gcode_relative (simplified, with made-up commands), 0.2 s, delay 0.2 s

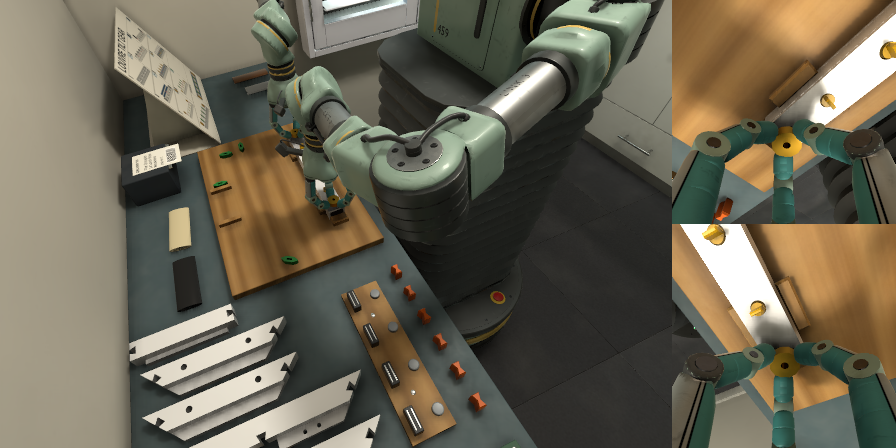R 391 -219 826, 0 1 -100, 54 -84 -1, 20, tips 0 -17 146, 16 9 146, -16 9 146. L 402 48 825, -2 -1 -100, -27 -96 1, 19, tips 0 17 147, 12 -7 146, -18 -11 147. Base. Camera 558 547 1368, -20 -61 -77, -91 40 -8

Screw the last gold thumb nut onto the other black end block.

T1 G91 G1 X0.0 Y0.0 Z0.0 A0.0 B0.0 C0.0 S23.7
T1 M100 (thumb) 0.0 -8.7 2.3
T1 M100 (index) 12.2 5.1 5.0
T1 M100 (middle) -10.2 6.3 4.1
T2 G91 G1 X0.0 Y0.0 Z0.0 A0.0 B0.0 C0.0 S22.6
T2 M100 (thumb) 1.0 10.4 4.3
T2 M100 (index) 11.5 -6.0 5.1
T2 M100 (middle) -16.1 -8.1 7.2
